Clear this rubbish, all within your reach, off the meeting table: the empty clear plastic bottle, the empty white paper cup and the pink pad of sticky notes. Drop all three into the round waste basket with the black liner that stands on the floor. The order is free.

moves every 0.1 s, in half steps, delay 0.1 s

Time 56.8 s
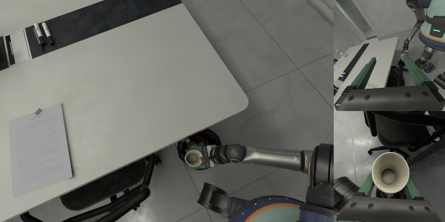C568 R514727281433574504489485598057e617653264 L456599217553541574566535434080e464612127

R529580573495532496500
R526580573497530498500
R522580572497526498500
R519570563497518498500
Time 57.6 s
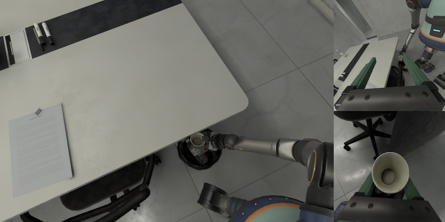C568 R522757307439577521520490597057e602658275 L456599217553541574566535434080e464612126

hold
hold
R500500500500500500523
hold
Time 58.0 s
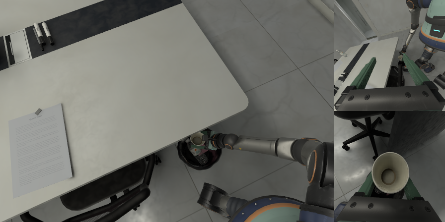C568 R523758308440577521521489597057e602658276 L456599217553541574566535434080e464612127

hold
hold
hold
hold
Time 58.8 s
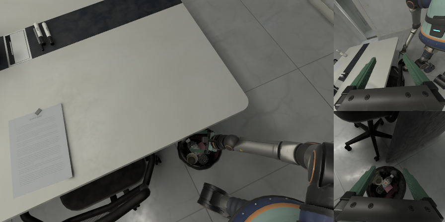C568 R521754304439577520518489598080e604658272 L456599217553541574566535434080e464612127

R482432440503482502500
R480428436503478502500
R477428434503474502500
R474428434503472502500
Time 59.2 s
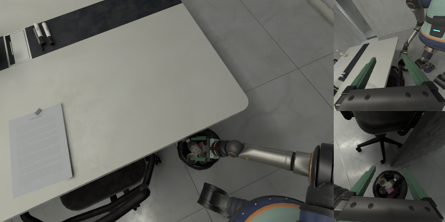C568 R518739291436576513505487599080e612656262 L456599217553541574566535434080e464612127

R471430437503472502500e522484514
R473430438502470501500e516486522
R476436445502472501500e510490520
R479448458502478501500e504494515
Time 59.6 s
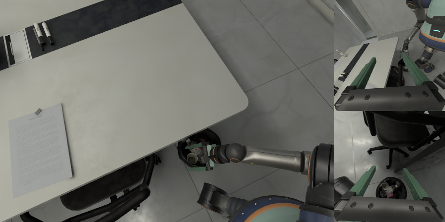C568 R512723278434575501484485597080e617653263 L456599217553541574566535434080e464612127

R486468475502488501500e502496511
R494486488500494500500
R498498496500498500500
hold
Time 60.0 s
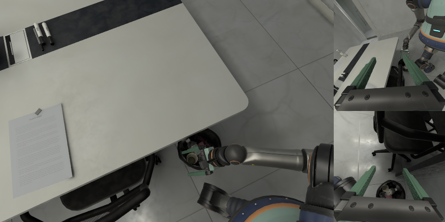C568 R510717273434575496476484596080e617652265 L456599217553541574566535434080e464612127

hold
hold
hold
hold
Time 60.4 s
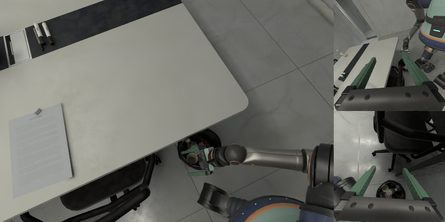C568 R510717273434575496476484596080e617652265 L456599217553541574566535434080e464612127

hold
hold
hold
hold
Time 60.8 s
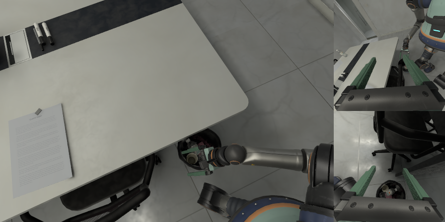C568 R510717273433575496476484596080e617652265 L456599217553541574566535434080e464612127

done
